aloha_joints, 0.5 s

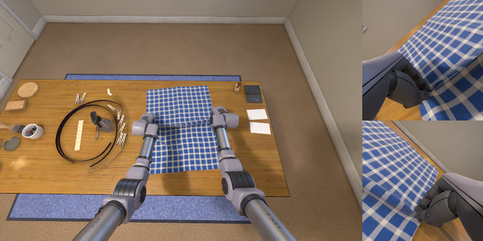R joints 27 -5 49 3 -38 -12, 623 -204 48, 3 0 -100, 98 18 3, 0, tips 12 40 124, 21 50 126, 5 51 125, -11 47 122, -28 49 109. L joints 22 -8 49 -10 -35 4, 589 187 18, 0 0 -100, -100 6 0, 0, tips 13 -38 124, 21 -51 126, 5 -51 126, -11 -47 122, -28 -48 109. Torso joints 720. Base. Head 0 66. Camera 220 0 910, 41 0 -91, 0 -100 0
[0.392, -0.137, 0.848, -0.174, -0.605, 0.064, 0.00, 0.013, -0.038, 0.124, 0.021, -0.051, 0.126, 0.005, -0.051, 0.126, -0.011, -0.047, 0.122, -0.028, -0.048, 0.109, 0.476, -0.081, 0.854, 0.052, -0.668, -0.201, 0.00, 0.012, 0.040, 0.124, 0.021, 0.050, 0.126, 0.005, 0.051, 0.125, -0.011, 0.047, 0.122, -0.028, 0.049, 0.109, 0.720, 0.000, 0.000, 0.000, 0.002, 1.151]

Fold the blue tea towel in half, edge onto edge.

[0.344, -0.144, 1.063, -0.117, -0.738, -0.038, 0.00, 0.021, -0.077, 0.103, 0.019, -0.027, 0.114, 0.005, -0.038, 0.119, -0.010, -0.047, 0.122, -0.029, -0.049, 0.109, 0.489, -0.070, 0.898, 0.143, -0.734, -0.332, 0.00, 0.020, 0.079, 0.102, 0.019, 0.027, 0.114, 0.005, 0.039, 0.119, -0.011, 0.047, 0.122, -0.029, 0.049, 0.109, 0.720, 0.000, 0.000, 0.000, 0.001, 1.151]
